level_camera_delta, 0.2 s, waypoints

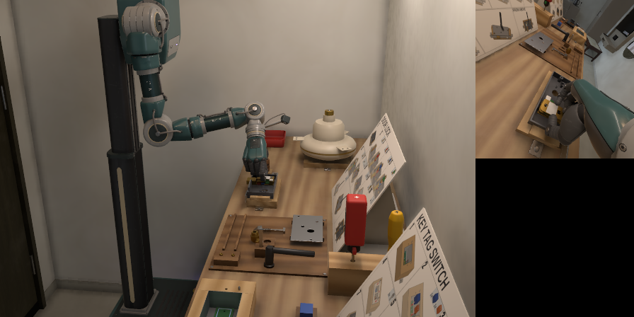R 73 660 1586, 15 99 -6, -16 -4 -99, 11, tips 18 29 106, 17 65 108, 6 44 65, -10 42 57, -22 41 52. Base. Camera 693, -1 35 94, 100 2 0

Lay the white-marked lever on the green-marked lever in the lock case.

R499501500502500499496t500503498i500496499m500500500r500500500l500500500 B500500500
